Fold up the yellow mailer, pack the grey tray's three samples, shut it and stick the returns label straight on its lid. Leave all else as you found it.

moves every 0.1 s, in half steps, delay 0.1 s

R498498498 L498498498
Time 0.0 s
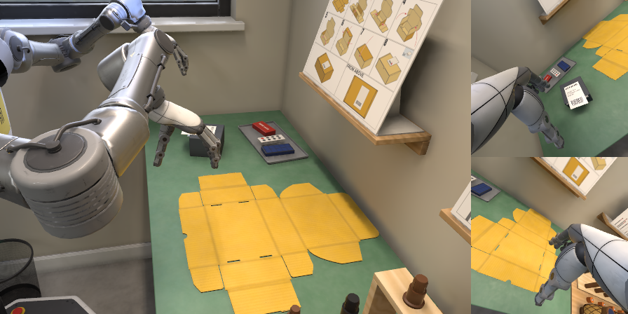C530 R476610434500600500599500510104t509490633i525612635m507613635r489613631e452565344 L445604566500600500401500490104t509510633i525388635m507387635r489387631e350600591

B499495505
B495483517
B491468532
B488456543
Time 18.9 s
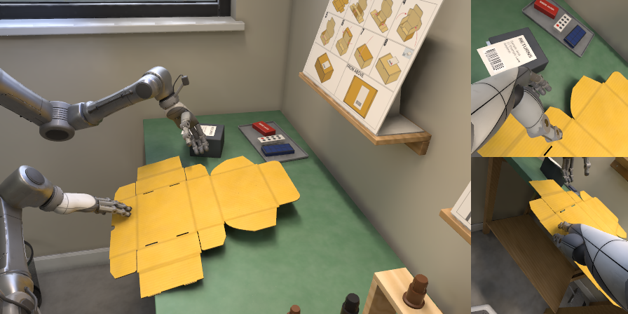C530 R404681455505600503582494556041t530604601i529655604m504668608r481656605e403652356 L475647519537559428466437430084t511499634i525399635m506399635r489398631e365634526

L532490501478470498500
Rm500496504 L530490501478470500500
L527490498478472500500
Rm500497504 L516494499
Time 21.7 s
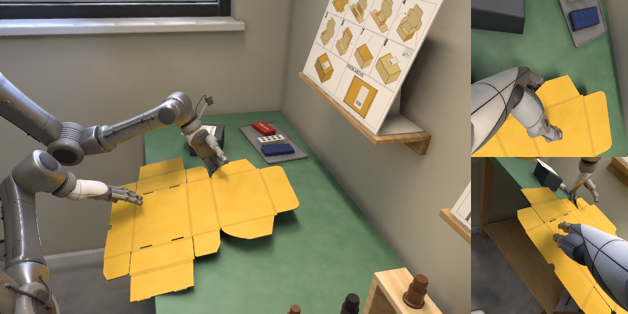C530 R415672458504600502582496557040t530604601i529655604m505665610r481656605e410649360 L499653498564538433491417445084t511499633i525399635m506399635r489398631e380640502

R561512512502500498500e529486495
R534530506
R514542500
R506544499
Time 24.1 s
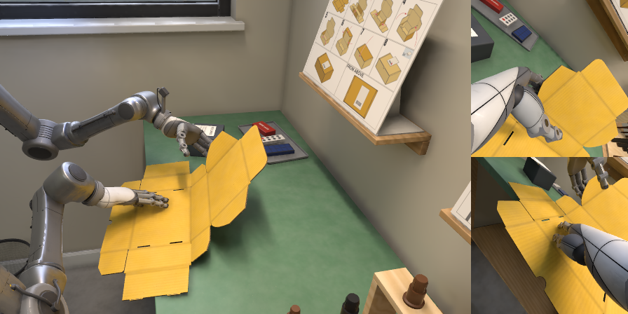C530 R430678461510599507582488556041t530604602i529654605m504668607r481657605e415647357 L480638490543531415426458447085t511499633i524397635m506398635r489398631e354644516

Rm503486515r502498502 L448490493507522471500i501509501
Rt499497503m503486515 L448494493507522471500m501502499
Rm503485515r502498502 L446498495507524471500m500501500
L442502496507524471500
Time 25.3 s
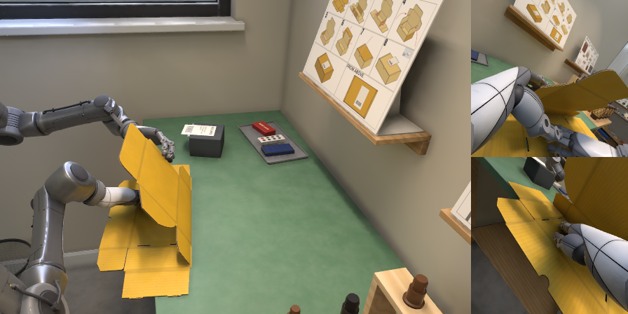C530 R430678461508599506582490556038t531606599i529655604m504666610r482655607e415647357 L443642489516529406403521489082t511499633i525403636m506399635r489397631e323640527

L458544499506522477500r500503501
Rt498493508r500501499 L474528498503514484500r500504501
Rm504486513r500501499 L492508497500506498500
Rt498492508 L517482497498494512500r501506501
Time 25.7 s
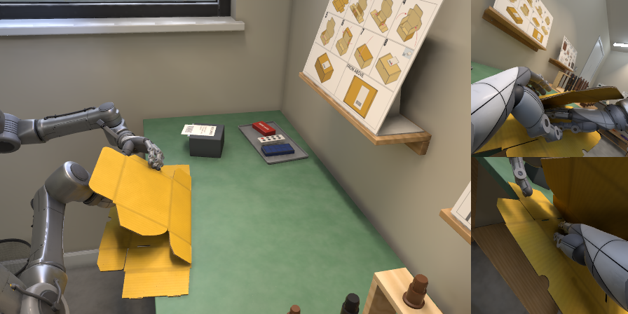C530 R430678461508599506582490556039t531606599i529655604m504666610r481656606e415647357 L433651489508531405408538505083t511499633i525400635m506399635r488395631e322643521

Rt498492509 L535462496496484522500
L547454496496480526500r500505500
L551454497493478527500
L555460497493476527500
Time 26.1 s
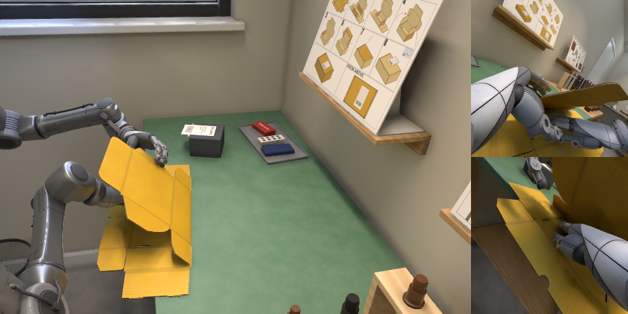C530 R430678461508599506582490556039t531606600i529655604m505666610r481657605e415647357 L439646489512529405404528497083t511499633i525399635m506399635r489401632e323641525

L559466498493474527500r499500500
Rt498491509 L559470498491476527500r499499500e532488518
L559472498491476527500e537498506
L559478498492476525500r500499500
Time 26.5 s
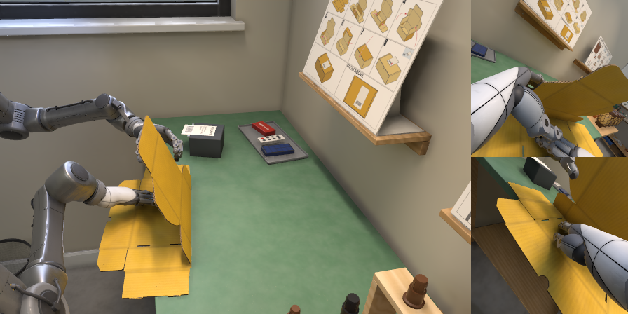C530 R430678461508599506582490556039t531606600i529655604m504665610r481657605e415647357 L449640489520528406402510482083t511499633i525399635m506399635r489401632e328637531

Rt498493509 L561482500492474525500r500499500
L559488500491476527500
Rt497489512 L557494500491476527500r500499500
Rt498492508 L557498502493476527500
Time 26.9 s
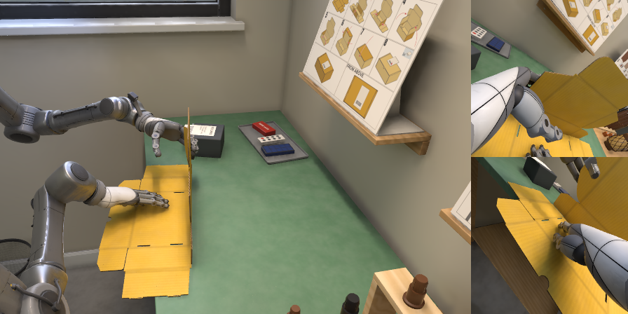C530 R430678461508599506582490556039t531605600i529655604m505665610r481657605e415647357 L464636489530527409407487465083t511499633i525399635m506399635r488399631e338639529

Rt498493508 L555500501493476527500
L551502499493478527500
Rt497490511 L547504498494478525500
Rt498492509m504487512 L531502499495486517500
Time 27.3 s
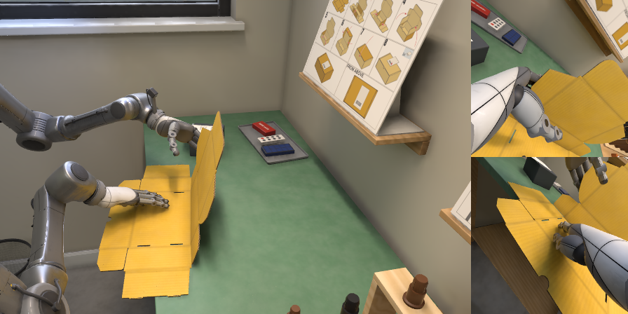C530 R430678461508599506582490556039t531605600i529655604m504665610r481657605e415647357 L475637490538529412418467453083t511499633i525399635m506399635r488399631e349642523

hold
Rt498491510
hold
Rt498492509 L501498504500498500500
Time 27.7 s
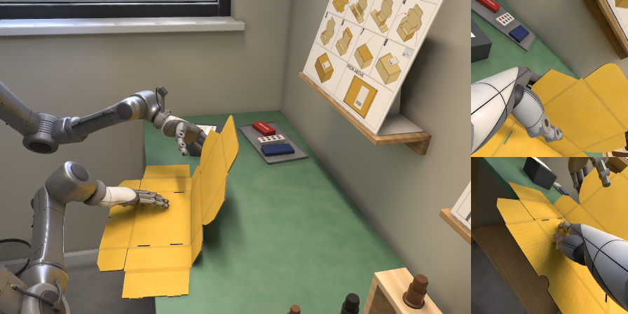C530 R430678461508599506582490556039t531605600i529655604m504665610r481657605e415647357 L479638490541530414424459449083t511499633i525399635m506399635r488399631e354642521

L502502537499496504500
Rt498493508 L502504573499494508500
Rt498494508m505487513 L499502587
Rt498494507 L496498583500500500500
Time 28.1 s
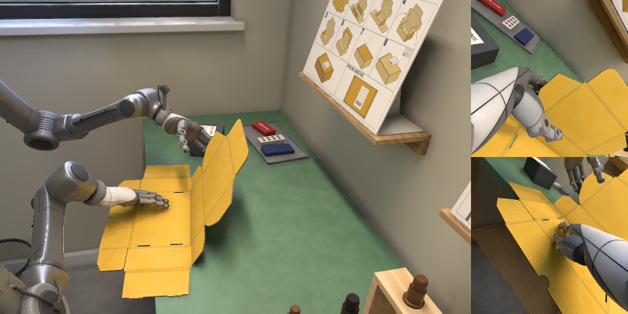C530 R430678461508599506582490556039t531605599i529655604m505666610r481657605e415647358 L479638498543531415426457448083t511499633i525399635m506399635r488399631e354640524

Rt499496505 L493494568502508490500
R497510495t500499502 L489490555505514481500
R497478495 L486486548508516475500
R499444492492494509500t500499501m504486513e528482513 L481486541512516476500
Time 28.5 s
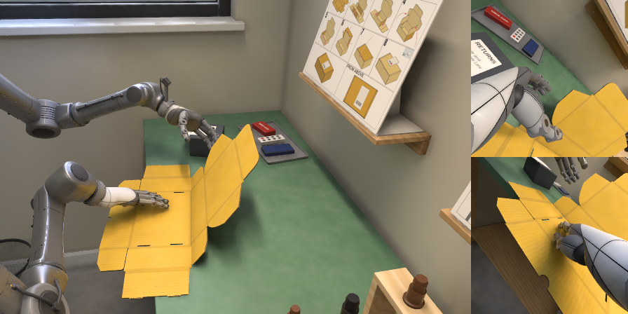C530 R430678461508599506582490556039t531606599i529655604m505666610r481657605e415647357 L478637513540529413421462451083t511499633i525399635m506399635r488399631e351634532

R506436477495482507500t500500501e545472487 L463492524521512481500
R517448458495472503500m498503497e552466454 L446502507531506487500
R524460445497468504500m496509492e554460434 L438508496534504490500
R526464446497466504500t501503496m496510490 L438510494534504490500
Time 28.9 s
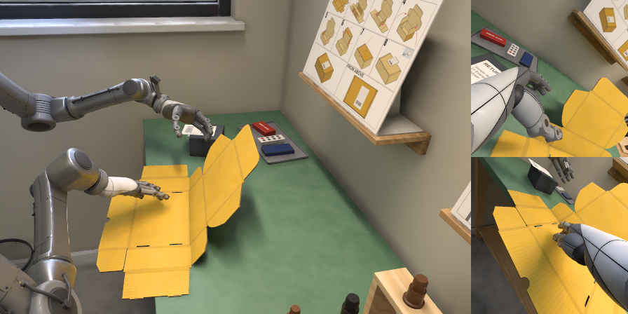C530 R431669458505600504578494562034t530604602i529655604m509653622r481657605e422642354 L473637519537534414413479455083t511499633i525399635m506399635r488399631e343632537

R527466446498466502500t501505494m498508492 L438514496536504490500
R527466448498466502500t500501500 L438514497536502492500
R527466448498466502500t500501499 L438512496536502492500
R527466446500466502500t499498503 L438512494534504490500
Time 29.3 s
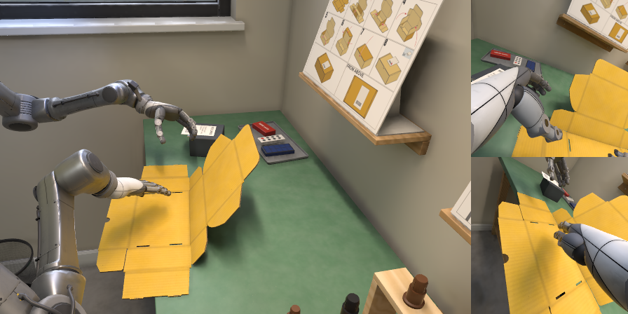C530 R437662447503600503560496580037t531607598i529655604m505665611r481657605e432632338 L460640519538553424412498453083t511499633i525399635m506399635r488399631e329632537

R527466446500468502500t500500501 L438512494534504490500
R527468450499470504500t499498502 L438512496536504490500
R516478468500480502500t499498502 L438514496536504492500
R506490487 L442514494532504491500
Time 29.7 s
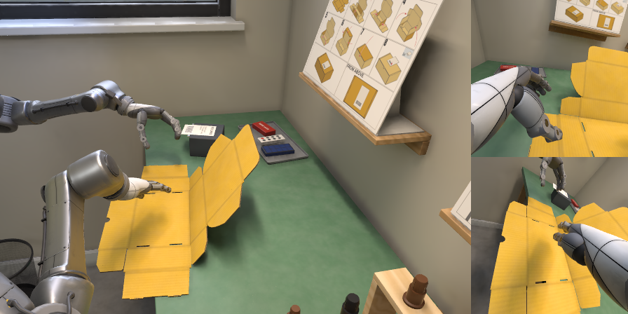C530 R443654435501600502537498593039t531605601i529655604m505666610r481657605e440618324 L445644519542570442411518457083t511499633i525399635m506399635r488399631e315633534

Rt500501499 L464508496519502495500
Rt500501499 L486502498
hold
L500500498500500500500
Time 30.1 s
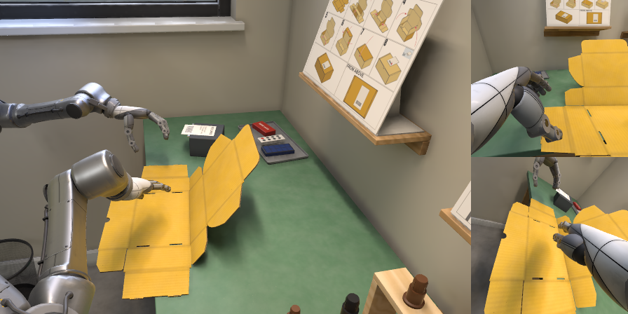C530 R444653434501600502534498594040t530605601i529655604m505666610r481657605e441615321 L438646520544576453412528462083t511499633i525399635m506399635r488399631e306633531

R498500498
hold
hold
hold
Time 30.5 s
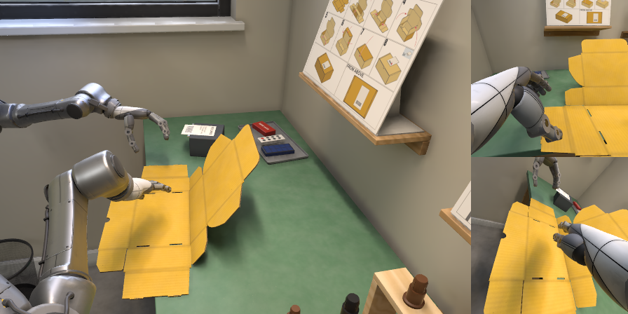C530 R444653434501600502534498594040t531605601i529655604m505666610r481657605e441616321 L438646520544576453412528462083t511499633i525399635m506399635r488399631e306633531

Rt499497503i500498502
Rt494477520i499489512m500493507r500498503
Rt487441535i498478521m501479517r503488512
Rt482407530i497469523m501464521r505478517
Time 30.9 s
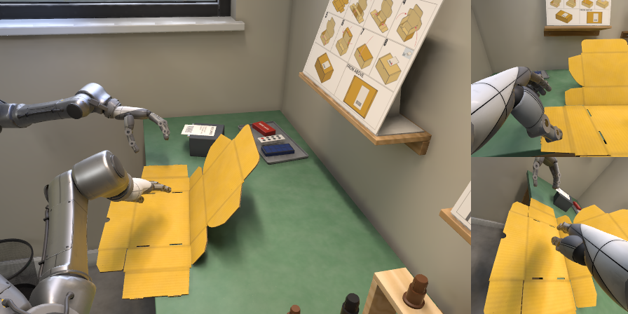C530 R444653434501600502534498594047t527592614i528649612m505661615r481655607e441616321 L438646520544576453412528462083t511499633i525399635m506399635r488399631e306633531

Rt484411512i497470518m501463516r506472518
Ri498480509m501474508r505472514
Rt496473495m501483503r503481508
Rr501488504
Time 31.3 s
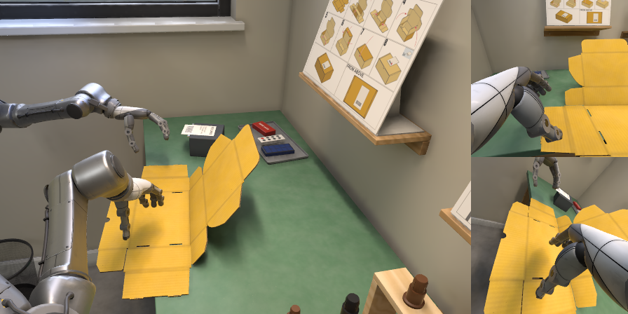C530 R444653434501600502534498594103t509495635i524611635m506619635r488621629e441616321 L438646520544576453412528462083t511499633i525399635m506399635r488399631e306633531

Rm500496500r500495501
R512496512500496500500t501504501i501501500m500496500r500494500 L487504482509502497500t501495500i500504500m500503500r500503500
R536494539498490500500t501507501i501500499m500495500r500495500 L465512454523504494500t501492500i500508500m500507500r500507500
R555492558498484502500m500495500r500495500 L451518433534504492500t502489500i500510500m500510500r500509500
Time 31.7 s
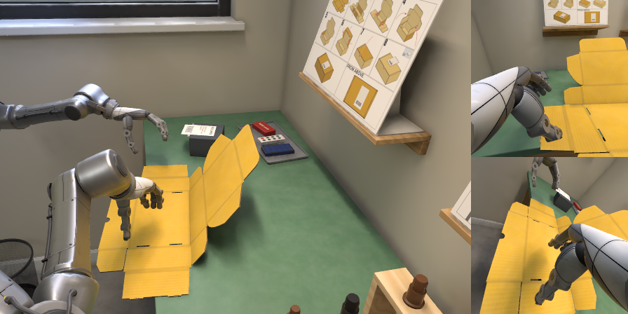C530 R446653436501600502532498595101t509493634i525608636m507611635r489610631e442615322 L436647517545578456412530464079t511496634i525402635m506401635r488400631e306633530

R560492563500482500500t501504500i500498499m500495500r500495500 L446520426536504490500t501494500i500506500m500510500r500510500
R550508551502486500500t500499500i500501500m500499500e532472548 L446520426537504488500t501495500i500505500m500505500r500505500
R531536532502492500500t500511501i499493501m500496500 L446520426536506490500t500496500m500501500r500504500
R516560515500496500500t500500499i500498500m500499500 L446522426536506490500t501482498i500510499m500504499
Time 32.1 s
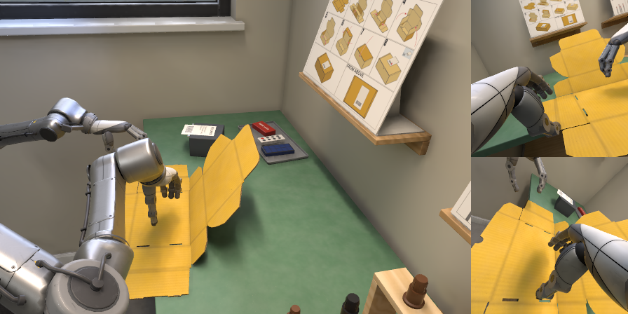C530 R457654448500600500521500598094t510497634i525607636m507606635r489605631e451608334 L425651504550583476414545476060t512488634i525411635m506411635r488410631e294641512

R505572505t500507501i500496501m500497500 L446522424536506490500t500499500i500502500m500502500
R500568500t499495499i500502499m499500500 L450526427534504490500
R498554498502500498500m499500500 L458532426530504491500
R496534497i500501499m500501500 L476546427521504493500
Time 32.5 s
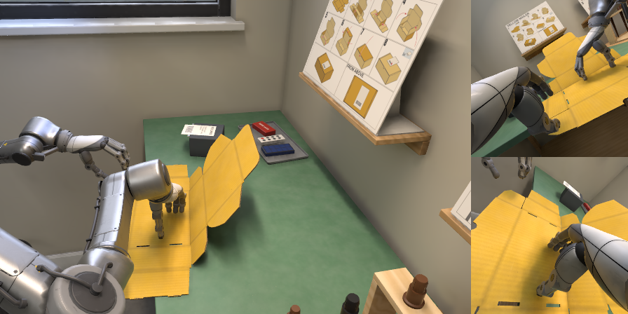C530 R459668449499600500520500598087t510501634i525603636m506604635r489605631e448614336 L414656489556583497417556492054t513484633i525414635m506413635r488412631e281643489

L500564427i500499500
L525568439502502500500
L540552454
Rm501502501 L551530476
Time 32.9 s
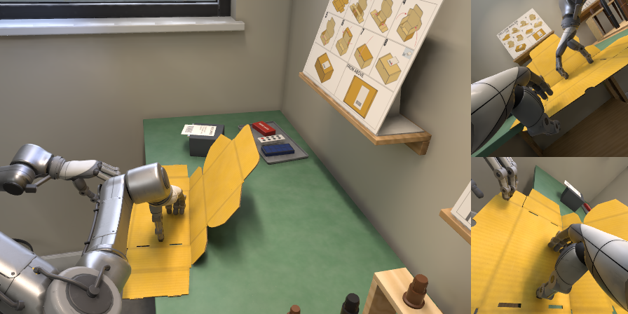C530 R459669449500600501520499598089t510499634i525604635m506603635r489605631e447615337 L415667477558582502418558498056t513486634i525413635m506413635r488412631e280644469

Rt500498500m501503501 L560510494
L550498504
L526496502
R497518493 L506496501
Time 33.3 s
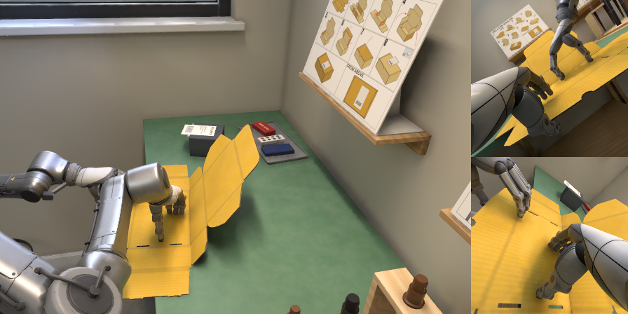C530 R459669450501600501520499598089t510498634i525604635m506603635r489605631e447615337 L426671474557582502418557498059t512488633i525413635m506413635r488412631e291650467

Rm501504501 Lt501496501
hold
Rt500497499m502504501 Lt501495501
L500482500t501494500
Rm502505501 L498454500t501493500
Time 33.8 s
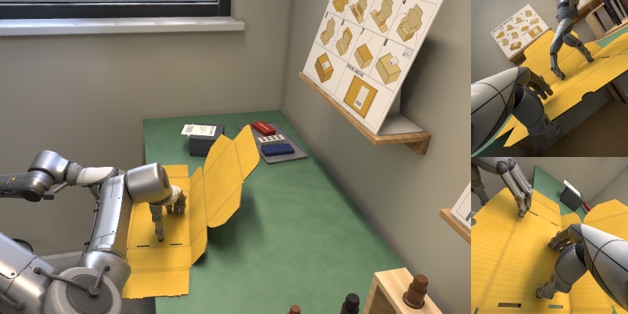C530 R459669449501600501520499598089t510499634i525604635m506603635r489605631e447615337 L426671474557582502418557498060t512489634i525413635m506413635r488412631e291650467

Rm502505502 L506434499t501492500e513506529
Rt499497500 L520428501e530512548
L536432504t501493500e550518549
Rt499496500m501506501 L550444506t501493500e569522538
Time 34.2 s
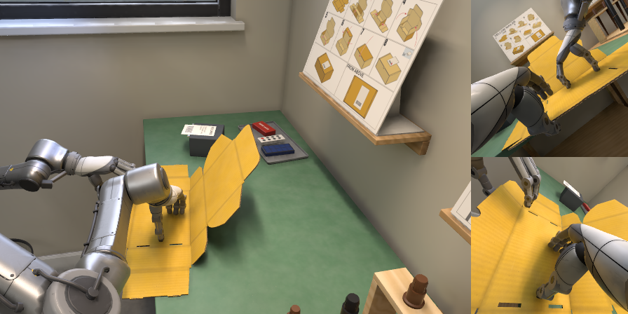C530 R459668449501600501520498598089t510499633i525604635m506603635r489605631e447616336 L427662474557582502418557498058t512487634i525413635m506413635r488412631e294651473

L559462508e578524532
L568478507t502490500e582518544
L568496507t502489499e575512545
R497520495t499495499m502506500 L563512509t502488499e560508528
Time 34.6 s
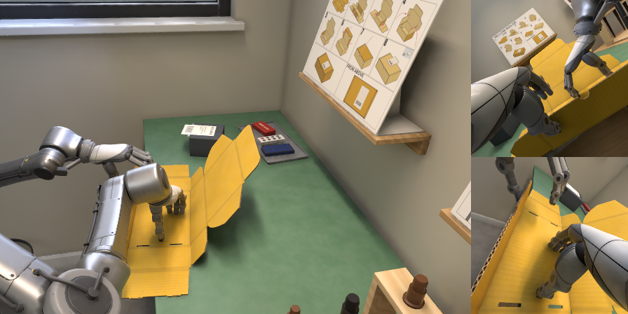C530 R459668449501600502520498598088t510499634i525604635m506603636r489605631e447616336 L440653475557582502418557498060t512490634i525413635m506413635r488412631e309656480

Rt499495499m502506500 L546516506t502487499
Rm502506500 L522508502t502488499
L494496499
Rt499495498m502505500 L466484496
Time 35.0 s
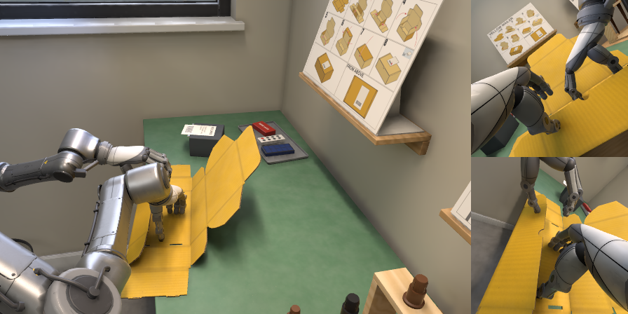C530 R459668450501600501520499598090t510499634i525604635m506605635r489605631e447616337 L449655477557582502418557498055t513484634i525413635m506413635r488412631e318657484

Rm502504500 L448482493t501496500
L439488492t500499500
Rt499495499 L436504493t500501500
Rm501503501 L438518494t499503501
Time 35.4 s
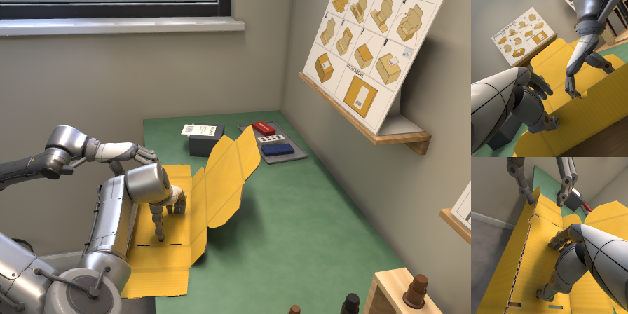C530 R459669449501600501520499598091t510498633i525604635m507606635r489605631e447616337 L440652475557582502418557498049t514478633i525413635m506413635r488412631e310655483

L452520494t499504501
Rt499495500m501502501 L476510496t499506500
hold
hold
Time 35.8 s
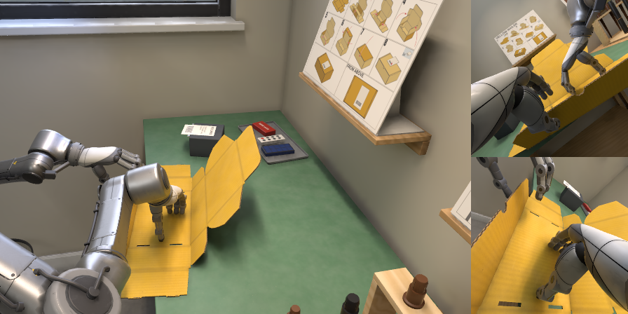C530 R459669449501600501520499598091t510498633i525604635m507606635r489605631e447616337 L430655474558582502418558498053t513482634i525413635m506413635r488412631e298652480

Rm501502501
Rm501502501 Lt500501500
L498500500t500498500i500502500m500502500r500502500
Rt500497499m501501501 L499504496499498504500t501495500i500505500m500505500r500505500
L499506492500496510500m500505500r500505500
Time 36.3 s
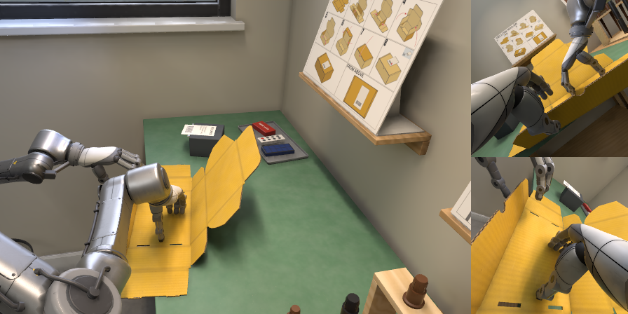C530 R459669450501600501520498598092t510497634i525604635m507605635r489605631e447616337 L430655474557582502418557498055t513485634i525413635m506414635r488413632e298652480

L500508490500496514500t501496500i500505500m500505500r500505500
Rt500498500 L500508490500496514500t500497500i500504500m500505500r500505500
L500508490500496514500t500497500i500504500m500505500r500505500
Rt500499500m501500501 L500508490500496514500t500497500i500504500m500505500r500505500
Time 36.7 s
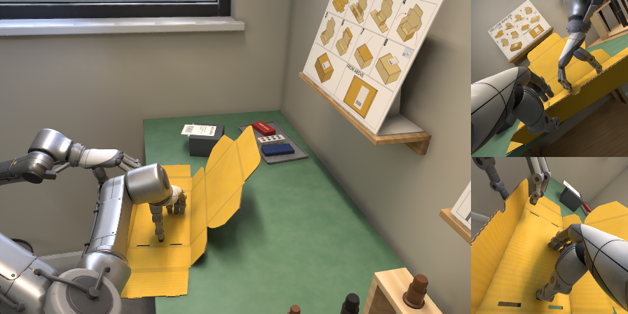C530 R459669450501600502520498598092t510497633i525604635m507605635r489605631e447616337 L430657473551586503414551496045t514480634i525419635m506419635r488418632e301654478

Rt500499500 L500508490498496512500t500497500i500504500m500505500r500505500e522506504
L499508492498496512500t501497500i500504500m500505500r500506500e520504514
Rt500499500 L499506496t501497500i500504500m500505500r500506500e515502519
Rm501499501 Lt501496500i500504500m500505500r500506500e508500522
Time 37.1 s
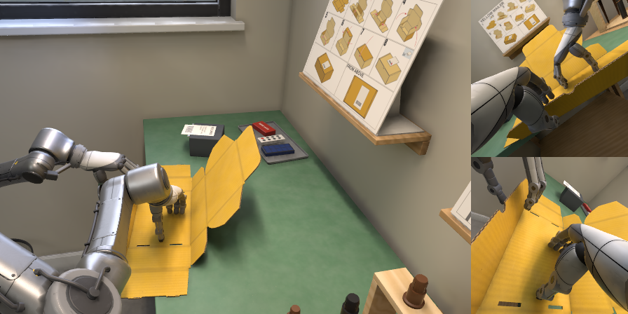C530 R459669450501600501520498598091t510497633i525604635m507606635r489605631e447616337 L430659471543590503410543492035t514477634i525424635m506426635r489425632e305655478

Li500504500m500505500r500506500
Rt500500501 L500500500t501497500i500504500m500505500r500506500
Rm501499501 Lt501497500i500504500m500505500r500506500
Lt501496500i500504500m500505500r500506500
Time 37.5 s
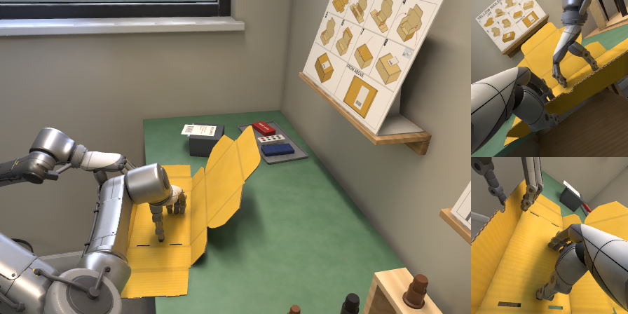C530 R459669450501600501520498598091t510497634i525604635m507605635r489605631e447616337 L430660471541591503409541492024t515472634i525430635m506433635r489434632e306655480

Ri500499501 Li500504500m500505500r500506500
Rt500509501i500494501m500497500 Lt501496501i500504500m500505500r500506500
Rt500519501i500488501m500494500 Lt501496501i500504500m500505500r500505500
Rt501532500i499483501m500490500 Lt501496500i500505500m500505500
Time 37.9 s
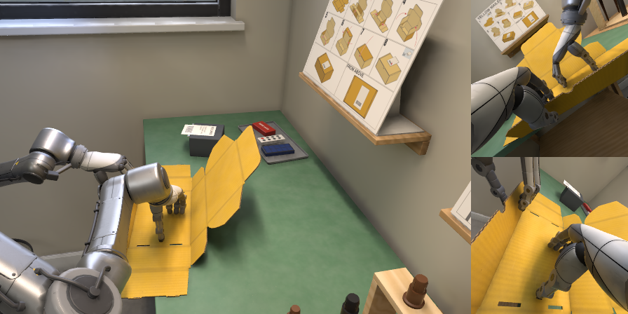C530 R459668450501600501520499598091t510498635i525604636m507605635r489605631e447615337 L430660471541591503409541492016t515469634i525434635m506439636r489441632e306655480

Rt501532500 Lt501494500i500505500m500504500
Rt501526500i499490501 Lt501494500i500505500
Rt500515499i500497500m500501500 L500502502t501495500i500505500
Rt499507500i500501500m500504501 Lt500498499i500501500r500501500
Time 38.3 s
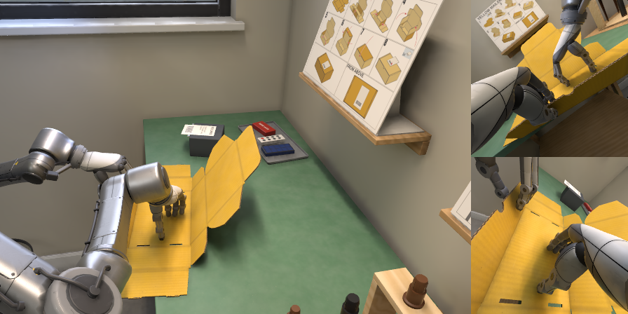C530 R459668449500600500520500598073t511507636i524595637m506596635r489605631e448615337 L430660470541591503409541492003t516462635i525441635m506444636r489444632e306655480

Rt499503500i500503500 Lt502483494i499508497m500506497r500504500
R496520497t499500500i501505500m500504500 Lt504468485i497515492m500511494
R496512497t499498500i501506500 Lt506458477i496520489m499514492r500508496
R496502497t499497500i501507499m500504500 Lt505460478r501510495
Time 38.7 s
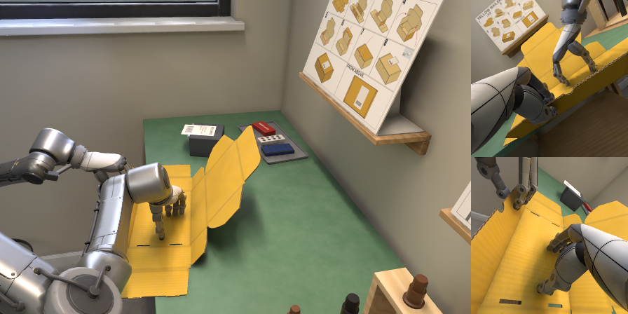C530 R459668449500600501520499598075t511506635i524595637m507600636r489605631e448615337 L430660471541591504409541492000t517459634i524446634m508445635r488445633e306655480

R496492499t499496499i501507499 Lt505459477m497515492
R498484500502498500500t499495499i500503499m500502500 L496500499500496500500t505460477r501509496
R500482512502486498500t499494499i500503500m500502500 L490500496500484500500t505460478e499500471
R503490521500474498500i500502500 L485498491500474500500t505460478e498502455
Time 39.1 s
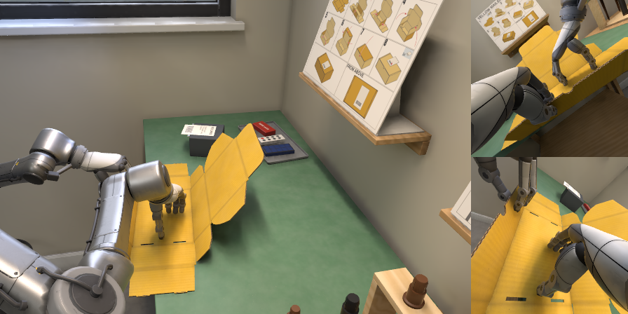C530 R459667449500600501519499598084t511503634i525602636m506603636r489605631e448614336 L430660471541591504409541492000t517459634i524446634m507446635r489447632e306655480

R503496519500480500500 L489498494500478500500t505460478e500502464
Lt505460478e503500484
R498498500 Lt505460478m499514492
Lt505460477r500506497
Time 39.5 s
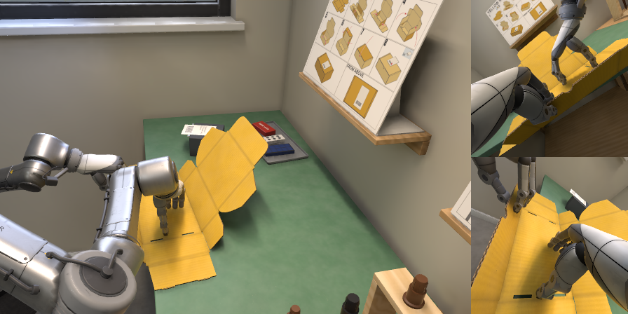C530 R460666452500600501507499600090t510498634i525604636m506604636r489605631e452609339 L428660470540591510411541480000t517459634i524445634m506447635r489448631e305655474

Lt505460477i496520489
Lt505460477
L498500500t505460478
Lt505460478i496519490
Lt505460478
Lt505460478
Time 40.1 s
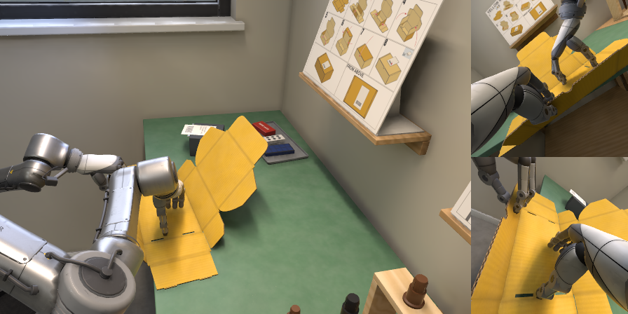C530 R460666452500600501507499600090t510498634i525604636m506604636r489605631e452609339 L428660470540591510411541480000t517459634i525445634m505447635r489448631e305655474

Lt505460477i497520489
Lt504460478
L498500500500508500500t504460478i497520489
L496500497500522500500t504460478
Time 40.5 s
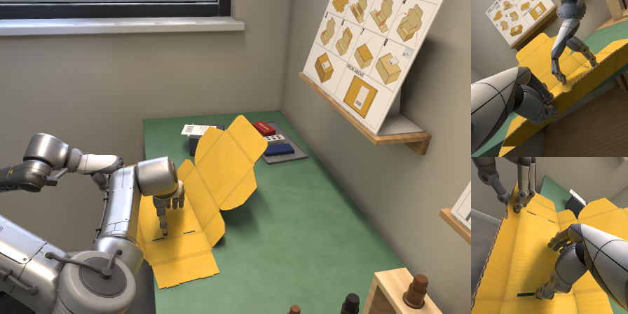C530 R460666452500600501507499600090t510498634i525604636m506604636r489605631e452609339 L428660470540591510411541480000t517458634i523445634m505447635r489449631e305655474

L496498497498526500500t504460478
L498498500t504460478i496521489r499503498
Lt504460478i496522488m500512493r499502499
Lt504460478
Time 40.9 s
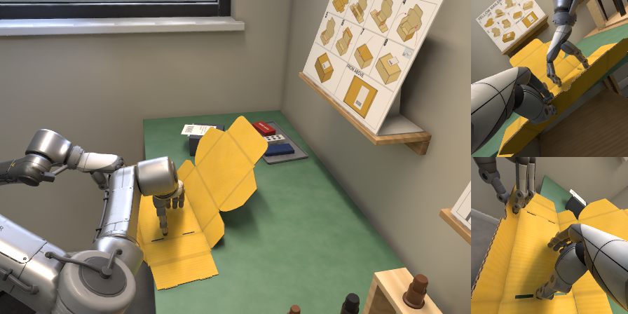C530 R460666452500600501507499600090t510498634i525604636m506604636r489605631e452609339 L428660470541591504409541492000t517458634i524444635m505448635r489451630e305654484

Lt504460478i495521489r500502499
Lt504460478
L498500500500502500500t504460478r501503499
L500500500500510500500t504460478
